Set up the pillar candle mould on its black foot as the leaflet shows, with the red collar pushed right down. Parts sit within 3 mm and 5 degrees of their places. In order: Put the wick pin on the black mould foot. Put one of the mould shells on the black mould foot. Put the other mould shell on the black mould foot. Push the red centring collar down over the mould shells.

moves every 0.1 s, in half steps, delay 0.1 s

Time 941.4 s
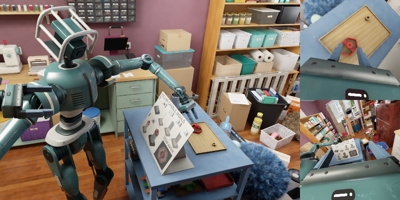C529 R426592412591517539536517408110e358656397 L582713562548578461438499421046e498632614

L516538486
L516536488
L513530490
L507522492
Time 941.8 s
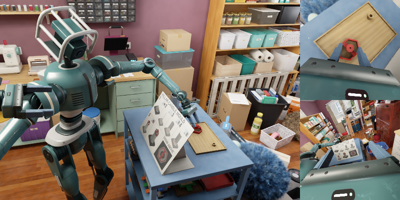C529 R426592412591517539536517408110e358656397 L585721560548578461438499422046e501637608

L505510496
hold
hold
L500500500500502500460
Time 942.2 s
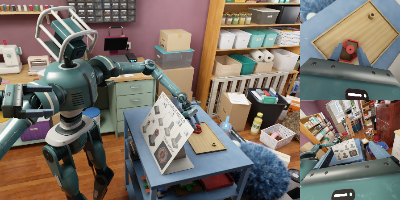C529 R426592412591517539536517408110e358656397 L586722559548578461438499421046e502638607

L500500500500500500460
L500502500500500500460
L500500500500500500464
L500500500
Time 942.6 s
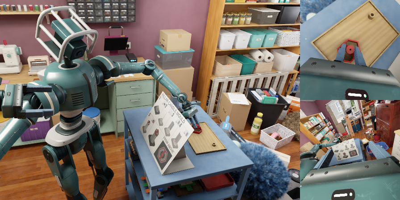C529 R426592412591517539536517408110e358656397 L586722559548578461438499422023e502638607

hold
L500498500
L500482500
L500468500
L500462500
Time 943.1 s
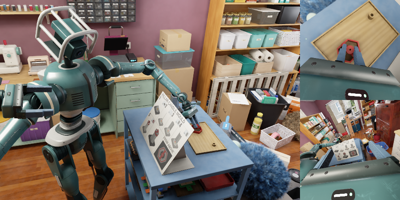C529 R426592412591517539536517408110e358656397 L586720559548578461438499422023e501636608

L500470500
L500482500
L500494500
hold
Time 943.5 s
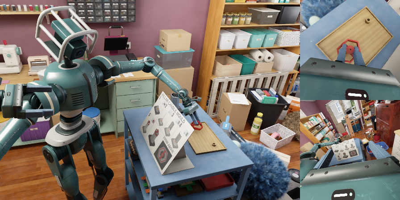C529 R426592412591517539536517408110e358656397 L586714559548578461438499422023e500634610

hold
L492484517
L482466537
L473448559
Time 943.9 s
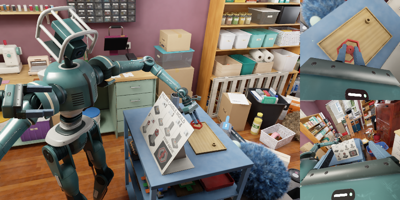C529 R426592412591517539536517408110e358656397 L584711563548578461438499422023e498632613

L467438571
L463434577
L462434578
L462436580
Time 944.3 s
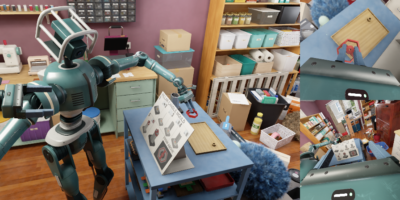C529 R426592412591517539536517408110e358656397 L577697578549578461438499422023e484630627

L461440582
L460442585
L460444585e432522534
L459450586
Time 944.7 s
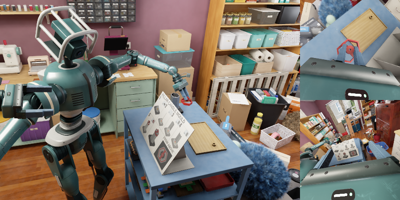C529 R426592412591517539536517408110e358656397 L568685596549578461438500422023e469633637

L460456588
L458466593
L457480596
L460504585e459520511
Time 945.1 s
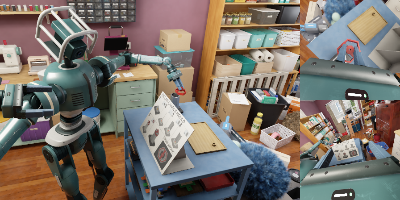C529 R426592412591517539536517408110e358656397 L559678615549578461438500422023e457637641

L470526567
L484538536
L495538513
L499524503
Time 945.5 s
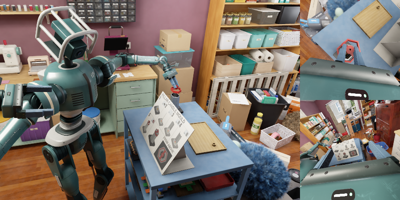C529 R426592412591517539536517408110e358656397 L555684624548578461438499422023e453640642

L500510500500498500500
hold
hold
L500506500
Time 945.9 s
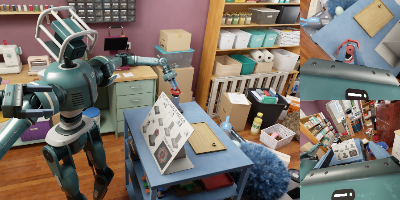C529 R426592412591517539536517408110e358656397 L555685624549578461438499421023e453640642

L500514500
L500520500
L500520500
L500520500
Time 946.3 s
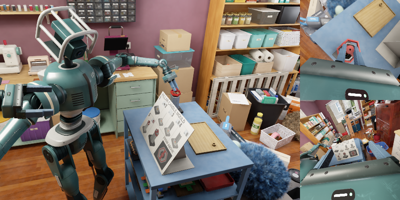C529 R426592412591517539536517408110e358656397 L555689624549578461438499421023e453640642

L500520500
L500520500
L500520500
L500520500e504510498
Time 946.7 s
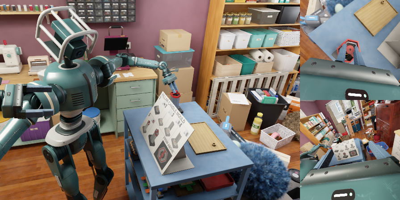C529 R426592412591517539536517408110e358656397 L555693624549578461438499421023e454640641

L500520500
hold
L498504501
hold
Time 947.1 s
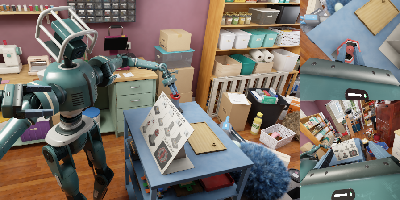C529 R426592412591517539536517408110e358656397 L555695624549578461438499421023e454641641

hold
L500506500501500502521
hold
L501502502
hold
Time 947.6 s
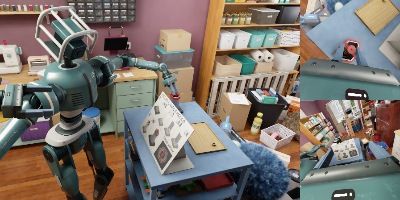C529 R426592412591517539536517408110e358656397 L555696624549578461438499421044e454641641

hold
hold
L496494502
L492476506
L485460511
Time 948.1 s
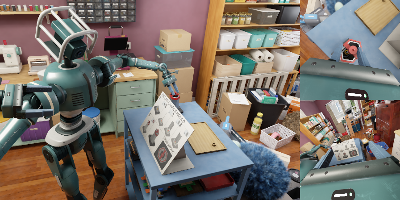C529 R426592412591517539536517408110e358656397 L554695625548578461438499421044e453641641

L480452514
L469450523500500500540
L455450537500500500540
L445454543499500498540e452514505
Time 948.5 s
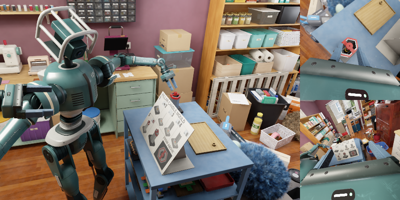C529 R426592412591517539536517408110e358656397 L549684629549578461438499421052e446641643

L442460545500502500540
L450472539500502500540
L464486530500500500536
L478496519
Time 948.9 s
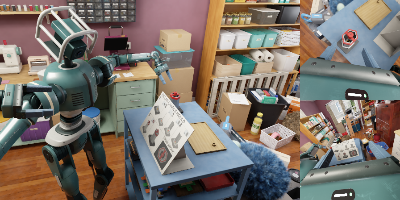C529 R426592412591517539536517408110e358656397 L538677638549578461438500422088e437642643

hold
L498500501
hold
hold
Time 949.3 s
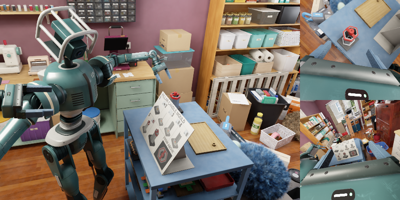C529 R426592412591517539536517408110e358656397 L536677639549578461438500421110e436642643

hold
hold
hold
hold
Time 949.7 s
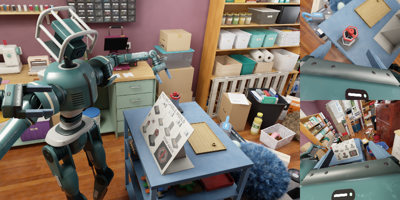C529 R426592412591517539536517408110e358656397 L536677639549578461438500421110e436642643

hold
hold
hold
hold
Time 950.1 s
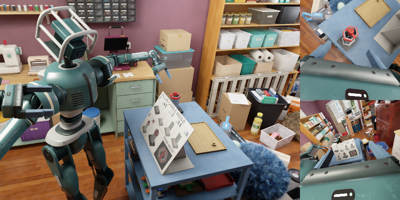C529 R426592412591517539536517408110e358656397 L536677639549578461438500421110e436642643

done
